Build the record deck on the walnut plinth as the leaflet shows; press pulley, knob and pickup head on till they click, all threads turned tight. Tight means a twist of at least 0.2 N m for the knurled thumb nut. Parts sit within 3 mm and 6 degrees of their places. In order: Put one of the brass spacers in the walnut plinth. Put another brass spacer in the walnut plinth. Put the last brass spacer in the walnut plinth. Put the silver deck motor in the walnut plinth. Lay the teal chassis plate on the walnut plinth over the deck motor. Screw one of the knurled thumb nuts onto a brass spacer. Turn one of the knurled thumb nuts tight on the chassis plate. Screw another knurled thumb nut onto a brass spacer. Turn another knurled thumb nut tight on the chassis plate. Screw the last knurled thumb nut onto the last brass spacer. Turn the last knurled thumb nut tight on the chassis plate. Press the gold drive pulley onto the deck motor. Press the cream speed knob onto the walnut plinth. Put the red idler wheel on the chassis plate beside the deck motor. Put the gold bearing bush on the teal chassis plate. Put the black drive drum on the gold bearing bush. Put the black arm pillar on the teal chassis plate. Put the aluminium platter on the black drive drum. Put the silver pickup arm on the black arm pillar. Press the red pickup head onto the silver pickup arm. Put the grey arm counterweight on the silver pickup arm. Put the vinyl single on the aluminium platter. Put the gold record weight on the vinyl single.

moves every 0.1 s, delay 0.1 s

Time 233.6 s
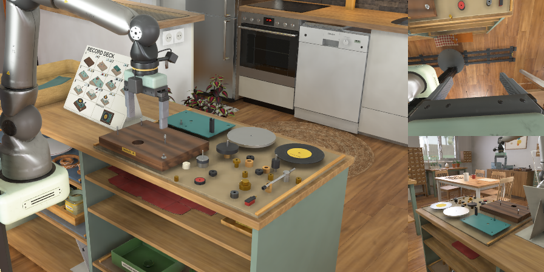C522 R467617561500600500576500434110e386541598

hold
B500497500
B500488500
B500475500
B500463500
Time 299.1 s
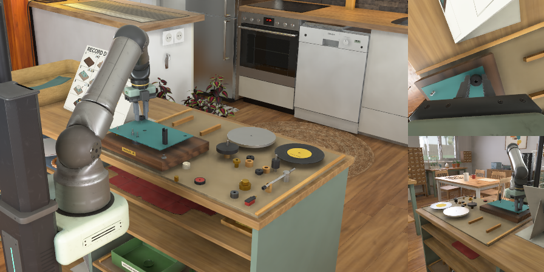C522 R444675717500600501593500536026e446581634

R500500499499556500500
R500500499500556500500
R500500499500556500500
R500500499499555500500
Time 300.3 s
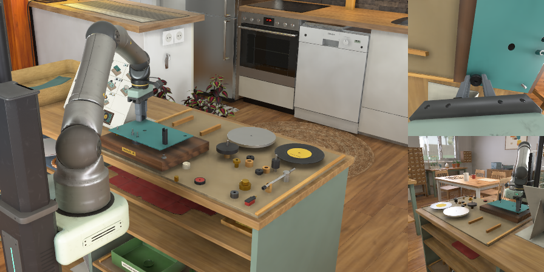C522 R444675717500600500438500421026e425580637

R500499500500556500500
R501499500500556499500
R501499500500552499500
R501499500500531500500
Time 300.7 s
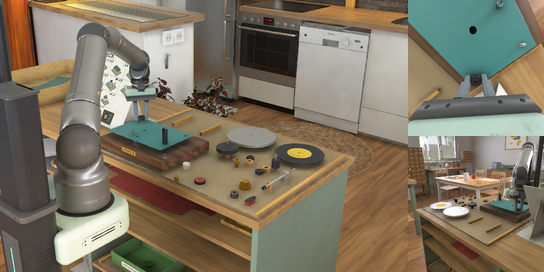C522 R444675717500600500400500495026e418581638

R501499500500510500500
hold
hold
R501499500500500500511
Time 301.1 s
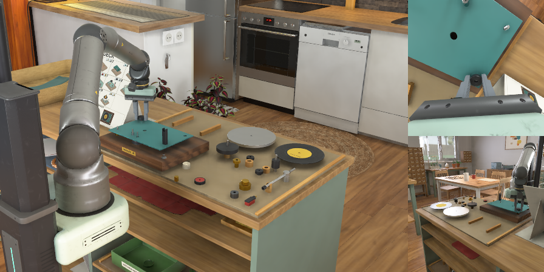C522 R444675717500600500401500513026e418582638

hold
hold
hold
R499501500500496500500
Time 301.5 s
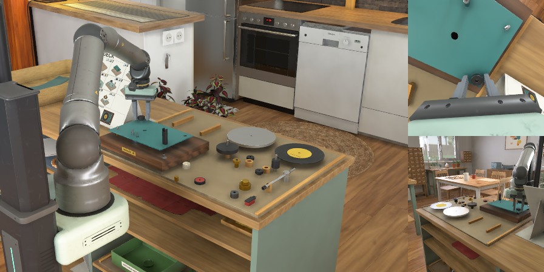C522 R444675717500600500401500514037e418581638

R499501500500476500500
R500500500500454500500
R501499500500445500500
R500500500500444500500e518495497
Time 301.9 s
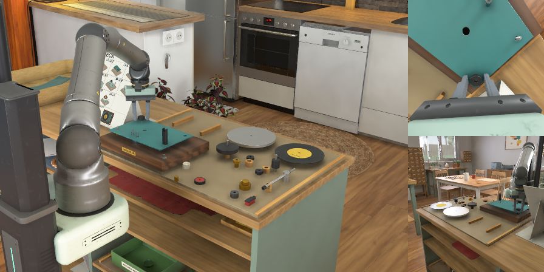C522 R444675717500600500406500467037e422580637

R500500500500444500500
R500500500500444500500
R500500500500444500500
R500500500500444500500
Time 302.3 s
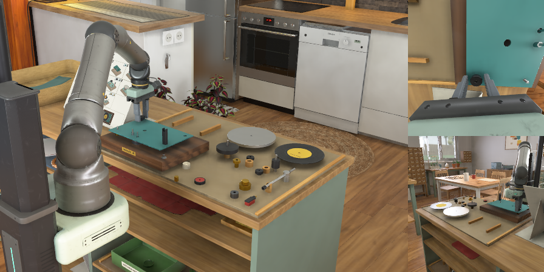C522 R444675717500600500455500411037e428579636

R500500500500444500500
R500500500499444500500
R500500500499444500500
R500500500500444501500
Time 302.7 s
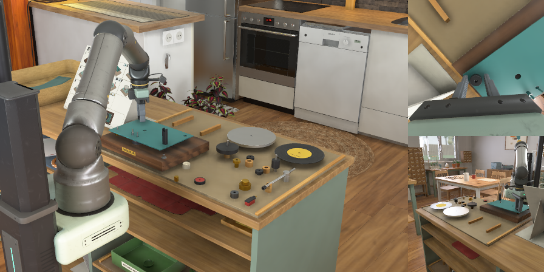C522 R444675717501600500549499413037e436579635

R500500500500445501500
R500501500500445500500
R500501500500444500500
R500500500500444500500
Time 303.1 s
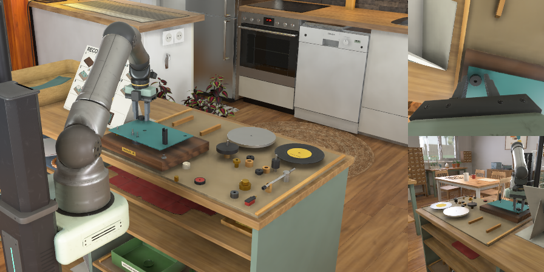C522 R444675717500600500598500481037e443580634

R500500500500444500500
R499500500500444500500
R500500500500444500500
R500500500500444500500
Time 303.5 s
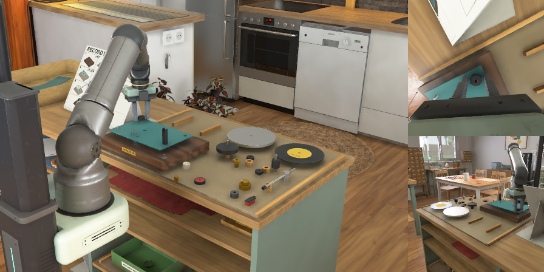C522 R444675717500600500584500554037e447581634

R500500500500444500500
R500500500500445500500e517508498
R500500500500445500500
R500501500500444500500
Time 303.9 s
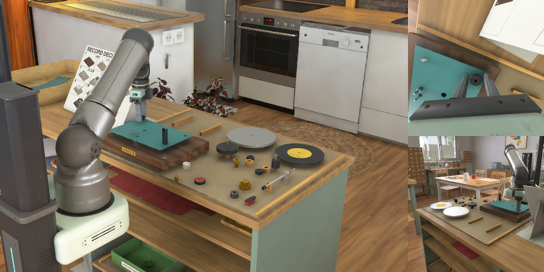C522 R444675717500600500502500600037e456585633

R500500500500444500500
R500500500500444500500
R500500500500444500500
R500500500500444500500
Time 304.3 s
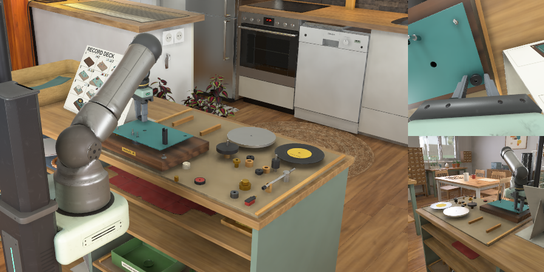C522 R444675717500600500432500574037e460588633

R500501499500444500500
R500500499500448500500
R500500500500468501500
hold
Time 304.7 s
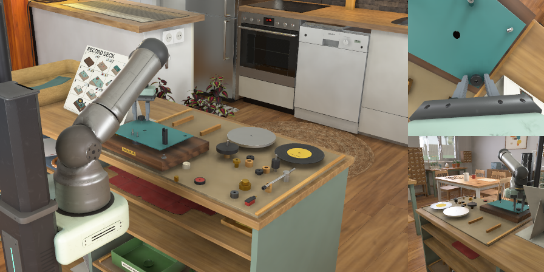C522 R444675717500600500400500493037e465592633

R500500500500499500500
hold
R500500500500500500480
R500500500
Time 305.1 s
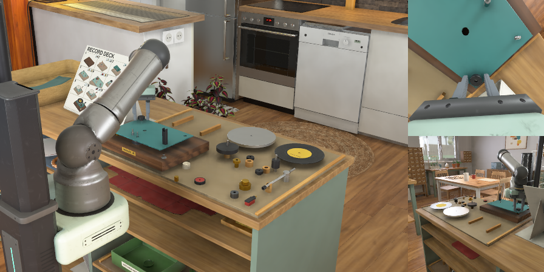C522 R444675717500600500401500489037e465592633

hold
hold
R500500500500504500500
R500500500500525500500
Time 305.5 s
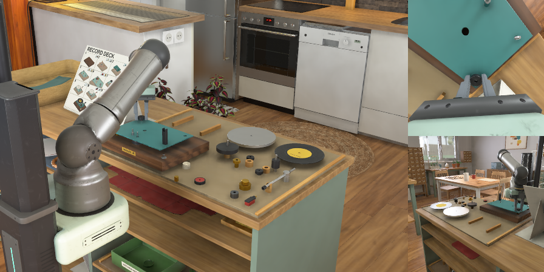C522 R444675717500600500400500491026e465592633

R500500500500546500500e493494500
R500500500500554500500
R500500500500556500500
R500500500500556500500
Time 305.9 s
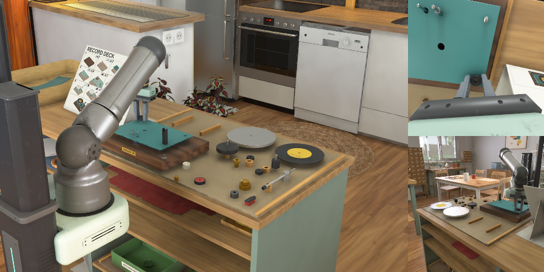C522 R444675717500600500423500564026e461588633

R500500500500556500500
R501500500500556500500
R501500500500556500500
R501500500500556500500
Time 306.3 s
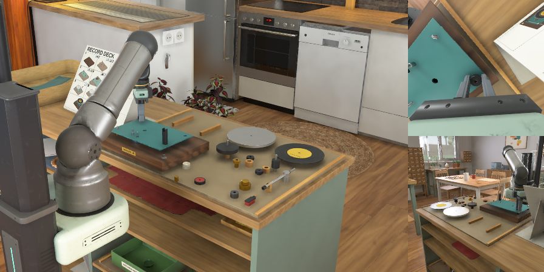C522 R444675717500600500500500600026e455584633

R501500500499556500500
R501500499499556500500e488495502
R501500499500556499500
R501500499500556500500
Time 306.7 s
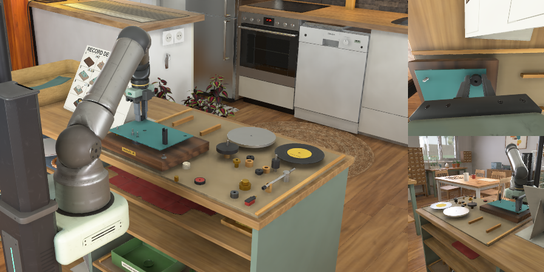C522 R444675717500600500569500573026e450582633

R501500499499557500500
R501500499499556500500
R501500499499556500500
R500500499499556500500
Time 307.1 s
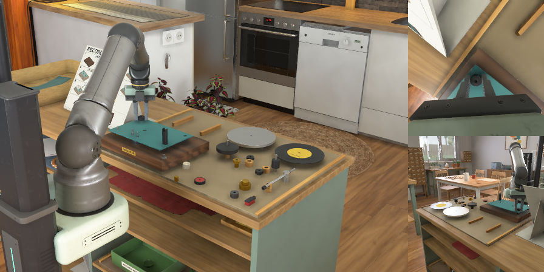C522 R444675717500600500599500483026e442580634

R500500499500556500500
R500500499500556500500
R500500499499556500500
R500499499500556500500
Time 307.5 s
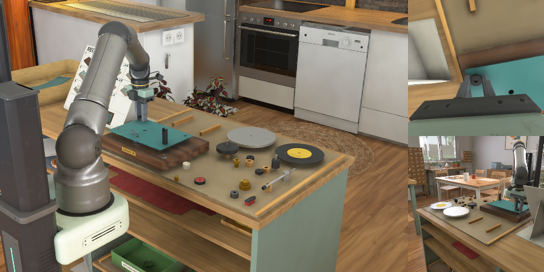C522 R444675717500600500551500414026e435579635

R500499499500556500500
R500499499500556500500e488500502
R500499499500556500500
R500499500500556500500
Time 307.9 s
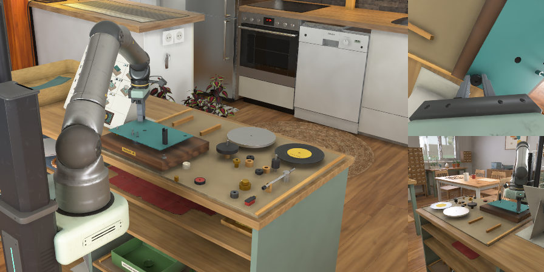C522 R444675717500600500467500406026e429579636

R500499500499556500500
R500499500499556500500
R500499500500556499500
R500499500500556499500
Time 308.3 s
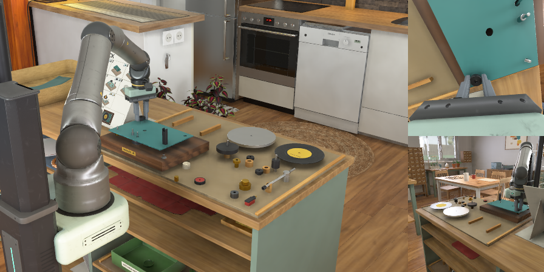C522 R444675717500600500406500465026e422580637

R501499500500552500500
R501499500500532500500
hold
hold
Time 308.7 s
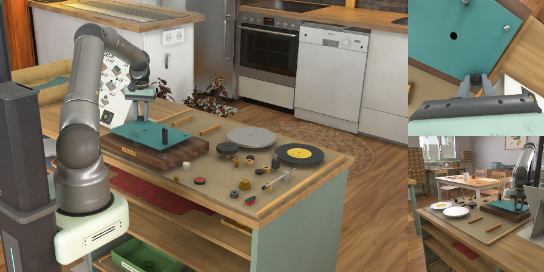C522 R444675717499600500401500514026e418581638

hold
R501499500500500499511
hold
hold
hold
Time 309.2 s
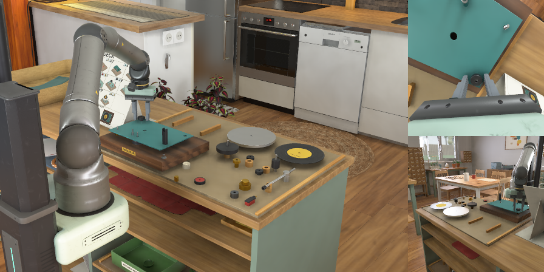C522 R444675717500600500401500515037e418581638

R499501500500487500500
R499501500500464500500
R500500500500448500500
R501499500500444500500
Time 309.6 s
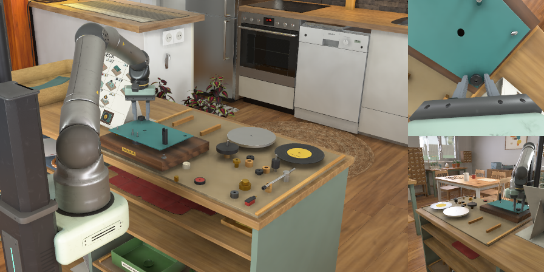C522 R444675717500600500402500478037e421580637

R500500500500444501500
R500501500499444500500
R500500500500444500500
R499499500500444500500
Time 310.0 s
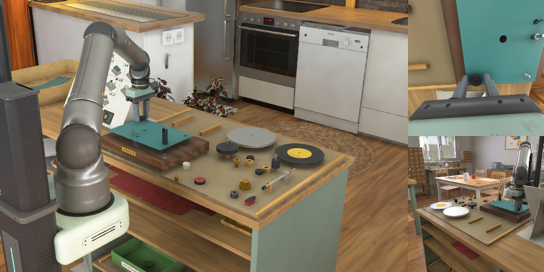C522 R444675717500600500454500411037e428579636

R500500500500444500500
R500500500500444500500
R500500500499444500500
R500500500499444500500
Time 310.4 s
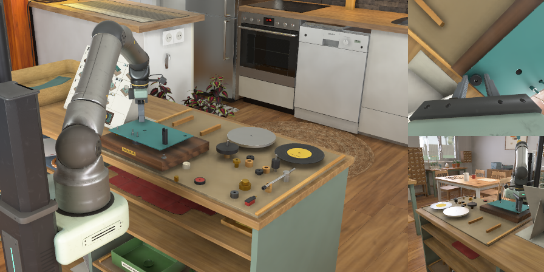C522 R444675717500600500539500408037e435579635

R500501500500444500500
R500500499500444501500
R500499500500444500500
R500500500500444500500e518504498
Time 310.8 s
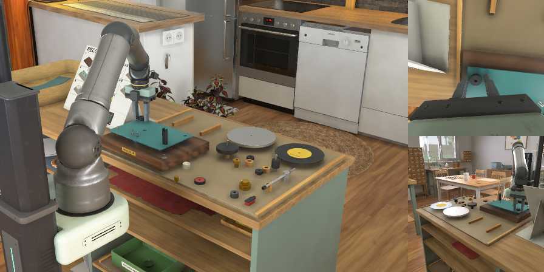C522 R444675717500600500596500470037e441579634

R500501500500444500500
R501501500500444500500
R499500500500444500500
R500500500500444500500
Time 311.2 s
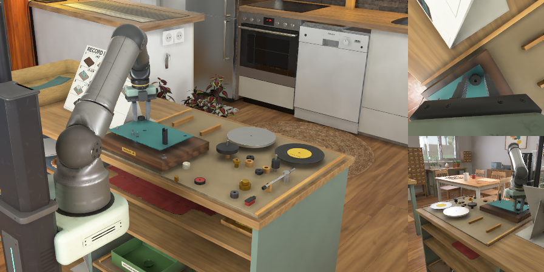C522 R444675717500600500584500554037e449582634

R500500500500444500500
R500500500500444500500
R500500500500444500500
R500500500500444500500
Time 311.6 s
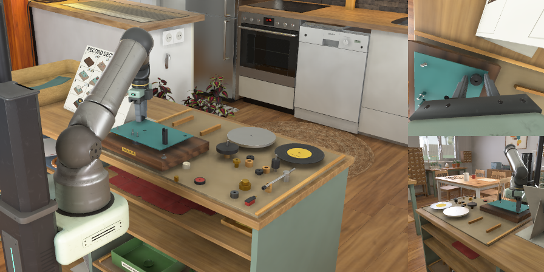C522 R444675717500600500513500599037e455584633

R500500500500444500500
R500500500500444500500
R500501500500444500500
R500500500500444500500
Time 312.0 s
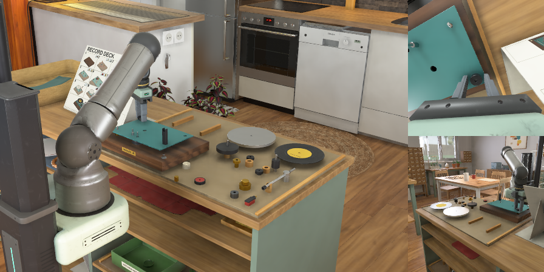C522 R444675717500600500440500580037e459587633

R500500500500444500500e514511499
R500500500500444500500
R500500500500457500500
R500500500500481500500
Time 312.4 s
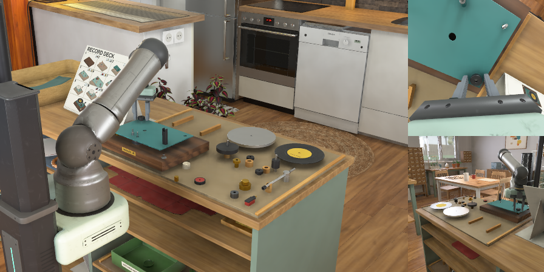C522 R444675717500600500400500506037e465592633

R500501500500496500500
hold
hold
R500500500500500500480
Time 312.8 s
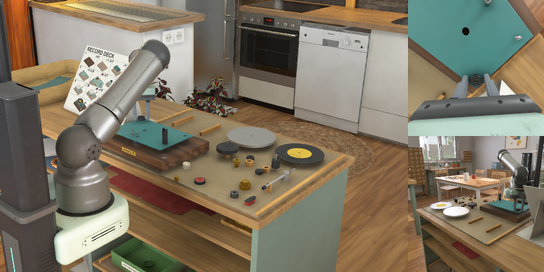C522 R444675717500600500401500489037e466592633

hold
R500500500
hold
R500500500500513500500
R500500500500536500500
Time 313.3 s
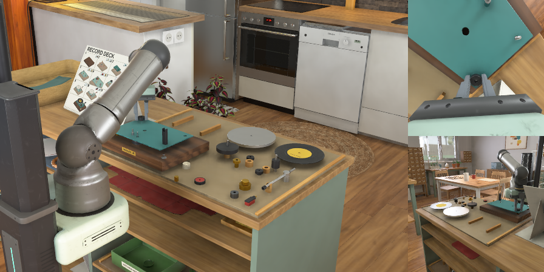C522 R444675717500600500401500489026e466592633

R500500500500551500500
R500500500500556500500
R500500500500556500500
R500500500500556500500e491492500
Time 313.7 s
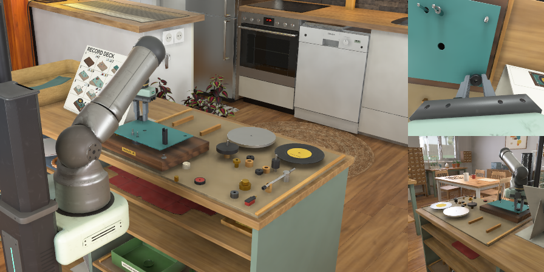C522 R444675717500600500423500564026e460588633

R500500500500556500500
R501500500500556500500
R501500500500556500500
R501500500500556499500
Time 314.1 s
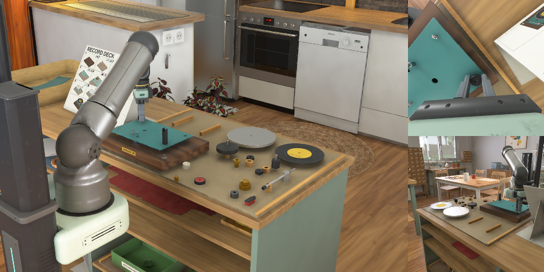C522 R444675717499600500499500600026e455584633

R501499499500556499500
R501499499500556500500
R501499499500556500500
R501499499499556500500
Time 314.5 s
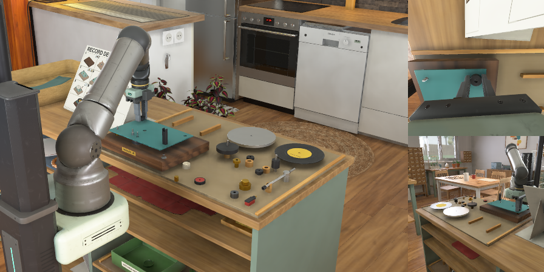C522 R444675717500600501576500565026e448581634

R501499499499556500500
R500499499499556500500
R500499499500556500500
R500499499500556500500
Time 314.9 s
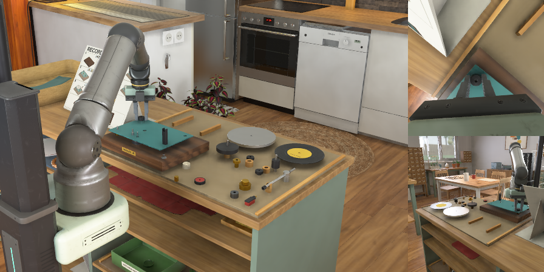C522 R444675717500600500599500484026e441579634

R500499499499556500500
R500499499499556500500e488500502
R500499499500556500500
R501499499500556499500
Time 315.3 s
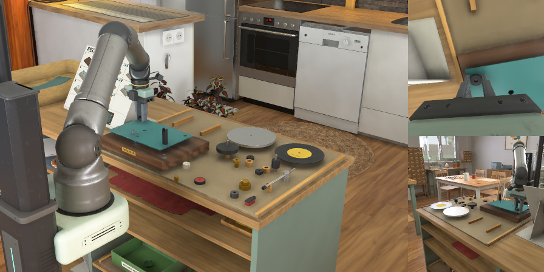C522 R444675717500600500560500420026e437579635

R500499499500556500500
R500499499500556500500
R500499499499556500500
R501499499499556500500
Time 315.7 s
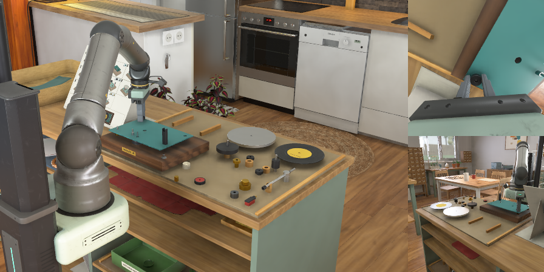C522 R444675717500600500478500402026e430579636

R501499499500556499500
R501499499500556499500
R500499500499556500500
R501499500499556500500
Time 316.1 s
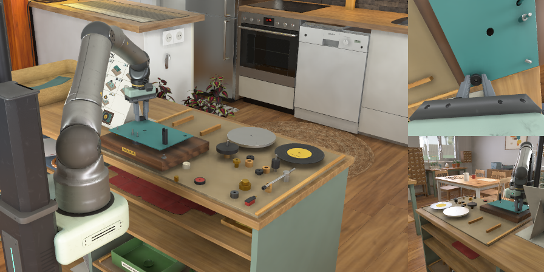C522 R444675717500600500407500464026e421580637

R501499500500543500500
R501498500500520499500
hold
hold
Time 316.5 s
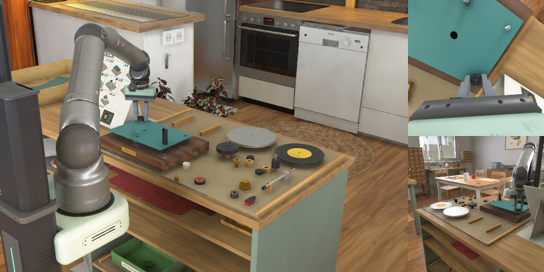C522 R444675717500600500401500513025e418581638

R501498500500500500511
hold
R500499499
hold
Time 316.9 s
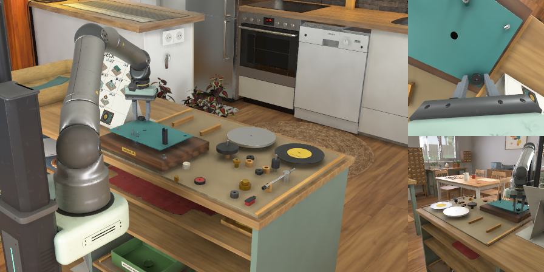C522 R444675717500600500401500514036e419581638

R499501500500496500500
R500500500500476500500
R500500500500454500500
R500500500500445500500
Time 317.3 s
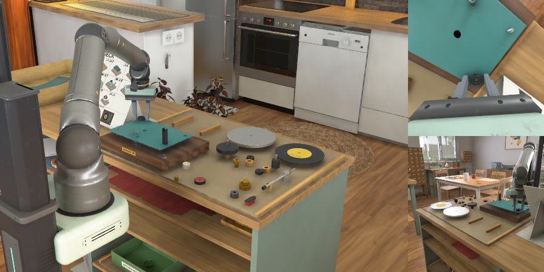C522 R444675717500600500401500488036e421580637

R500500500500444500500
R500500500500444500500
R500500500500444500500
R500500500500444500500
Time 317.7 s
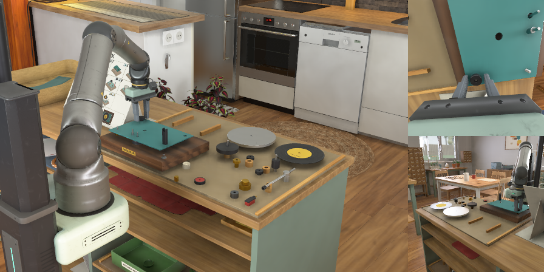C522 R444675717500600500446500416036e427579636

R500500500500444500500
R500500500500444500500
R500500500500444500500
R500500500499444500500
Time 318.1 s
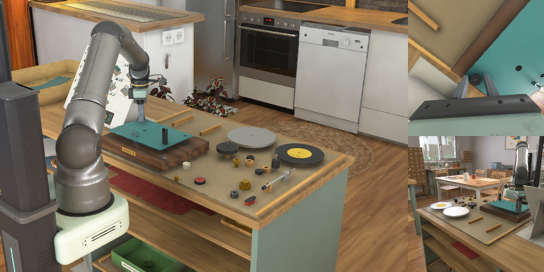C522 R444675717500600500519500402036e432579636

R500500500499445500500
R500500500500445501500e519502498
R500500500500444500500
R500501500500444500500
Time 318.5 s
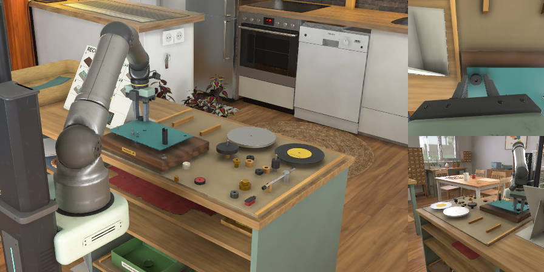C522 R444675717500600500587500451036e440579635

R499501500500444500500
R501500500500444500500
R500500499500444500500
R500500500500444500500
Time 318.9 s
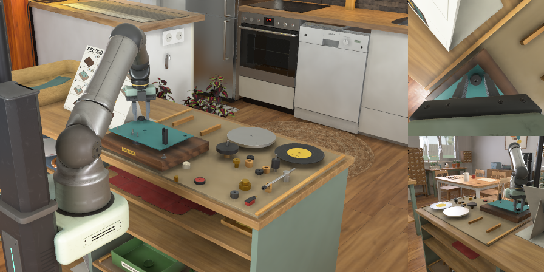C522 R444675717500600500589500545036e448581634

R500500500500444500500
R500500500500444500500
R500500500500444500500
R500500500500444500500
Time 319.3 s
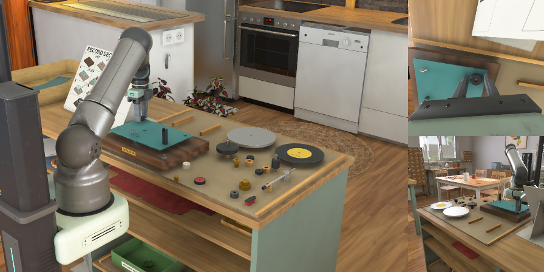C522 R444675717500600500523500597036e454584633

R500501500500444500500e516510499
R500500500500444500500
R500500500500445500500
R499500500500444500500
